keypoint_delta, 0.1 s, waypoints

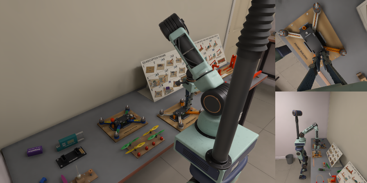R 314 768 1068, 0 100 0, -37 0 93, 10. Base. Camera 833, -1 53 85, 100 1 0

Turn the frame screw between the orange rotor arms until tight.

R499500501506501497496501503 B500500500
